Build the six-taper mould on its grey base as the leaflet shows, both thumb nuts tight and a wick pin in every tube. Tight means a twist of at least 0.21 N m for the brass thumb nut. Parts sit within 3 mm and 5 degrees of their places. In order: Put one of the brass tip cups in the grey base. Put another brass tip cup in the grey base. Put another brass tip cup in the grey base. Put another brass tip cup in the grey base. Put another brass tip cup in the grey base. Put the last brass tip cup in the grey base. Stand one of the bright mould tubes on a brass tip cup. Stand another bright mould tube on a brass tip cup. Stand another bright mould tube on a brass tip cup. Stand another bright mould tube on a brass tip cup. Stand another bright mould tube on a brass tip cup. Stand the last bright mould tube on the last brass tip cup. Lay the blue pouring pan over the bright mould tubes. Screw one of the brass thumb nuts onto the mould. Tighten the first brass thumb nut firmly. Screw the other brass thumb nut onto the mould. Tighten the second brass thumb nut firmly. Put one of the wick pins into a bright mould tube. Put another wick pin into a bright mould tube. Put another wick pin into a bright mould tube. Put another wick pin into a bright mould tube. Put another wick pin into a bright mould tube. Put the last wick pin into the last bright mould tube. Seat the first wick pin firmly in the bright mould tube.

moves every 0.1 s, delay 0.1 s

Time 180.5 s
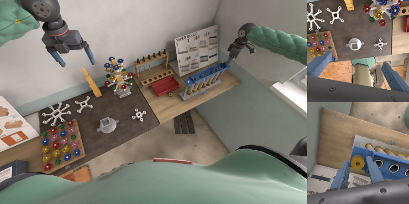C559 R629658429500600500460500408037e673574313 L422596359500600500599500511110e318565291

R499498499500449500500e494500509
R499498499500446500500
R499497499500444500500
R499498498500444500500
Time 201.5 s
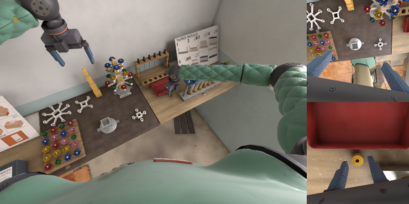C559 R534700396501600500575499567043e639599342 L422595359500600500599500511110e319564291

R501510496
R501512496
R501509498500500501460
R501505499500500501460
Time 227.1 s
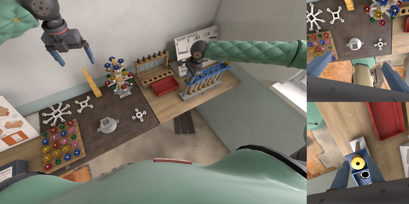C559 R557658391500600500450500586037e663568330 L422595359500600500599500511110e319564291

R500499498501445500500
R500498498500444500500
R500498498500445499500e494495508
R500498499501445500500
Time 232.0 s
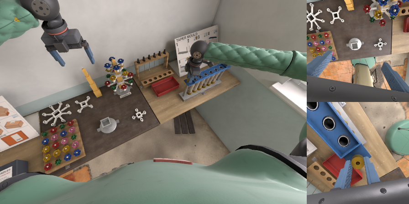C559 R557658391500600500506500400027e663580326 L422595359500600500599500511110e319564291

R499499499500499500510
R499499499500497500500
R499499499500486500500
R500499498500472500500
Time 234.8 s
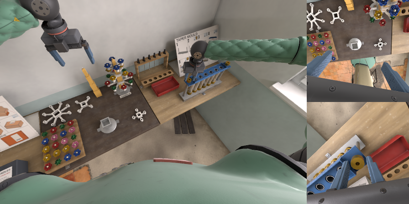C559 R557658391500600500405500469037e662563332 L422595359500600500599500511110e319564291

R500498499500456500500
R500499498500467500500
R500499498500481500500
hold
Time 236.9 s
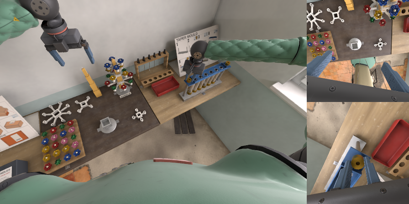C559 R557658391500600500420500561027e662566331 L422595359500600500599500511110e319564291

R499499498500557501500
R499499498500557500500
R499499498500556500500e496508503
R499499499500557501500
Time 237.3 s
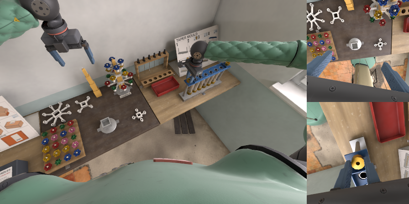C559 R557658391500600500481500598027e662568330 L422595359500600500599500511110e318564291

R499499499500556501500
R499499498500556501500e496509502
R499499498500556501500
R499499498500557501500
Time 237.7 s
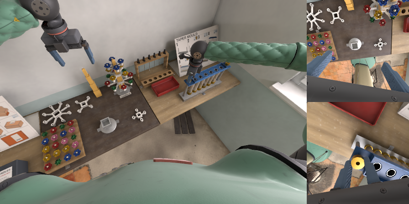C559 R557658391500600500558500581027e663571329 L422595359500600500599500511110e318564291

R499499498500557500500e496509502
R499499498500558500500
R499499498500556501500
R499499498500550501500e496508502
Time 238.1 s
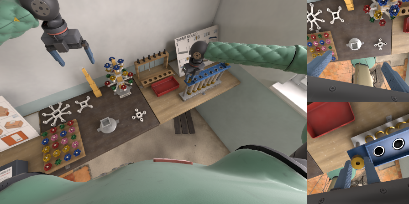C559 R557658391500600501599500512027e663575327 L422595359500600500599500511110e319564291

R499499498500539501500
R499498498500529501500
R499498498500519501500
R499498498500515501500
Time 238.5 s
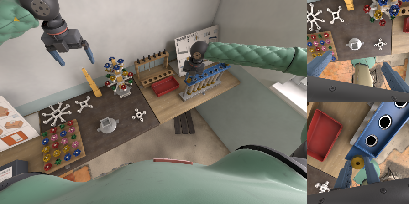C559 R557658391500600501594500467027e663576327 L422595359500600500599500511110e319564291

R499498498500514501500
R499498498500513501500
R499498498500513501500
R499498498500513501500e495502505
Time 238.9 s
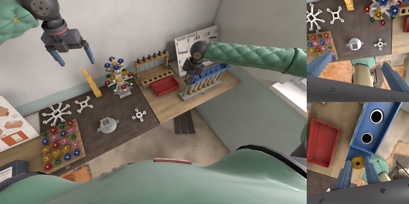C559 R557658391500600500585500447027e663577326 L422595359500600500599500511110e318564291

R499498498500513500500
R499498498500514500500
R499498498500514501500
R499498498500513501500
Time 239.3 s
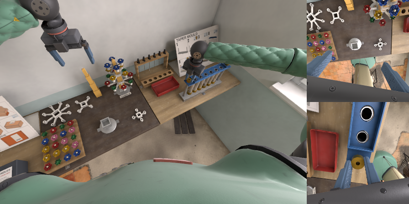C559 R557658391500600500574500433027e663577326 L422595359500600500599500511110e319564291

R499498498500513500500
R499498498500513500500
R499498498500513500500
R499498498500513500500
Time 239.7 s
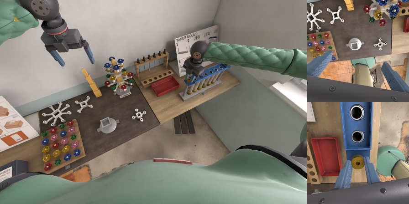C559 R557658391500600500557500418027e663578326 L422595359500600500599500511110e318564291

R499498498500513500500e496501505
R499498498500513501500
R499498498500513501500
R499498498500513500500
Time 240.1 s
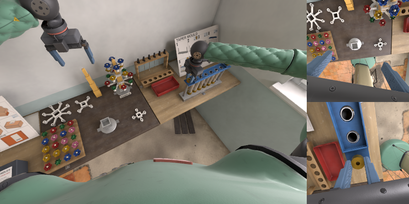C559 R557658391500600500542500409027e663578326 L422595359500600500599500511110e319564291

R499498498500513500500
R499498499500514500500
R499498499500514500500
R499498498500513500500
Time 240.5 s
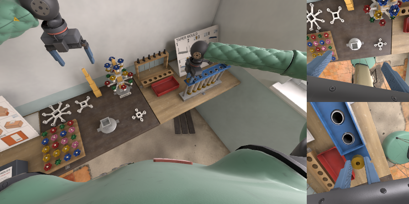C559 R557658391500600500523500403027e663580326 L422595359500600500599500511110e318564291

R499498498500513500500
R499498499500510500500
hold
hold
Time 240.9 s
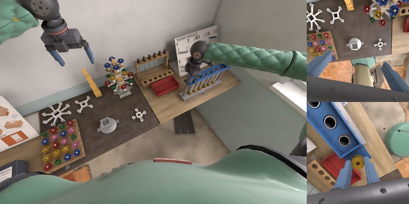C559 R557658391500600500510500400027e663580325 L422595359500600500599500511110e318564291

hold
R499498498500506500500
R499498498500510501500
R499498498500508501500e496499505
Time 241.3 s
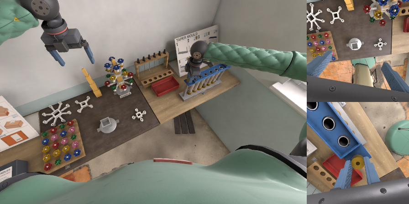C559 R557658391500600500501500400027e663581325 L422595359500600500599500511110e319564291

hold
R499498499500500500500
hold
R499498499500500500510
hold
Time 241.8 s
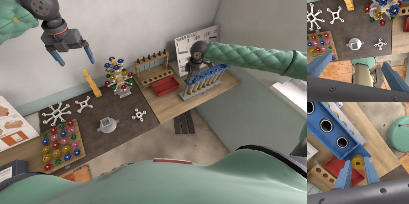C559 R557658391500600500499500400027e663580326 L422595359500600500599500511110e319564291

R499498499500498500500
R499498499500487500500
R500499499500474500500
R500499499500462500500
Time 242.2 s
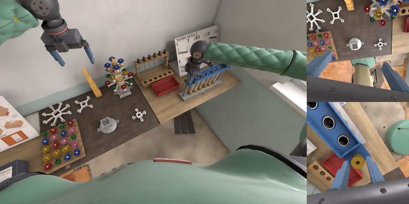C559 R556658391500600500517500402037e663580326 L422595359500600500599500511110e319564291

R501498498500455500500
R500498498500459500500e496497506
R500499499500470500500
R500499499500484500500
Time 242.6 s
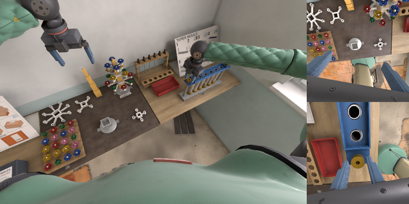C559 R556658391500600500569500428037e663578326 L422595359500600500599500511110e319564291

hold
hold
R500498499500500500463
hold
hold
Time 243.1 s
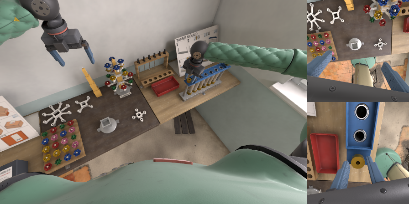C559 R557658391500600500571500429027e663578326 L422595359500600500599500511110e319564291

hold
R500499499500501500500
R500499499500506500500
R500499499500511500500
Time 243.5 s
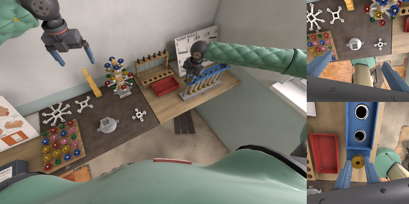C559 R557658391500600500568500427027e663578326 L422595359500600500599500511110e319564291

R500499499500513500500
R500499499500513500500
R500499499500513500500e495501505
R500499499500514500500
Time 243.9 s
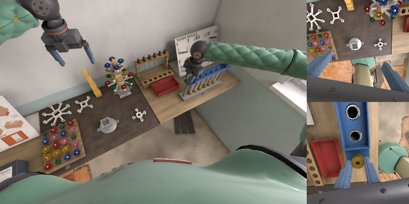C559 R557658391500600500553500415027e663578326 L422595360500600500599500511110e319564292

R500499499500513500500
R500499499500513500500
R500499499500514500500
R500499499500514499500
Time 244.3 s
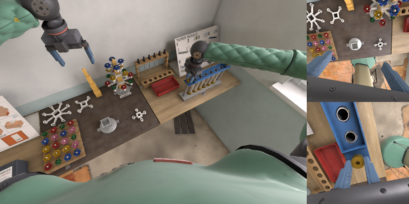C559 R557658391500600500533500405027e663579326 L422595360500600500599500511110e319564291

R500499499500513499500
R500499499500513500500
R500499499500514500500
R500499499500514500500
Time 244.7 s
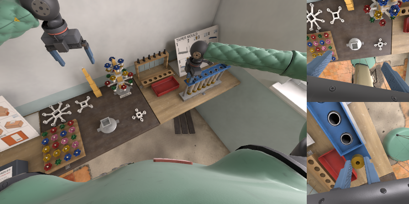C559 R557658391500600500516500401027e663580326 L422595359500600500599500511110e319564291

R500499499500513500500e496501504
R500499499500512500500
R500499499500508500500
hold
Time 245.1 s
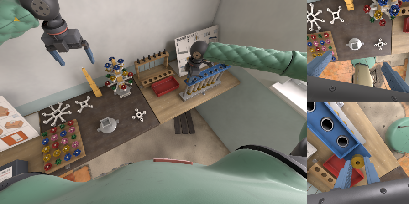C559 R557658391500600500499500400027e663580326 L422595359500600500599500511110e319564291

hold
R500499499501500500510
R500499499501498500500
R500499499501487500500
R500499499500475500500
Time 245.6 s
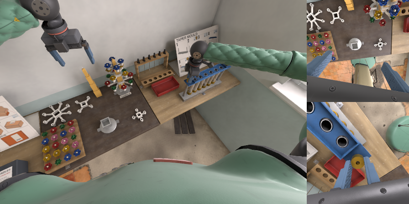C559 R557658391500600500506500400037e663580326 L422595359500600500599500511110e319564291

R500498498500462500500
R500498498500455500500e497493507
R500498499500460500500
R500498499500470500500
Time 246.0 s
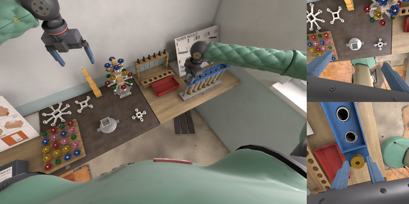C559 R556658391500600500554500416037e663577327 L422595359500600500599500511110e319564291

R500499499500484500500
R500499499500494500500
hold
hold
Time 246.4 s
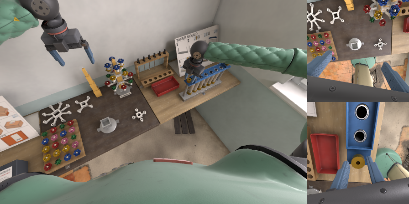C559 R556658391500600500571500429037e663577327 L422595359500600500599500511110e319564291

R500499498500501500463
hold
hold
hold
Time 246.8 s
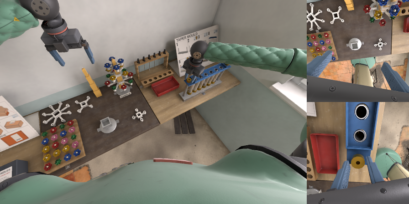C559 R556658391500600500570500429027e663577327 L422595359500600500599500511110e319564292

hold
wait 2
R500498499501505500500
R500498499501511500500
R500498499500513500500
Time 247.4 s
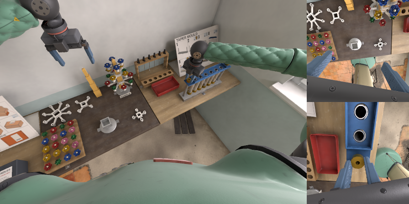C559 R557658391500600500565500424027e663578326 L422595359500600500599500511110e319564291

R500498499500514500500
R500498499500513500500
R500498499500514500500
R500498499500514500500
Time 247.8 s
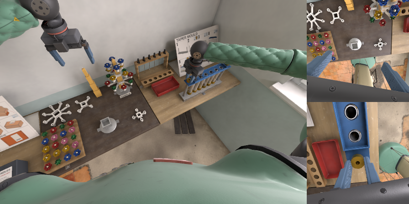C559 R557658391500600500551500414027e663579326 L422595359500600500599500511110e319564291

R500498499500514500500
R500498499500513500500
R500498499500513500500e496501504
R500498499500513500500
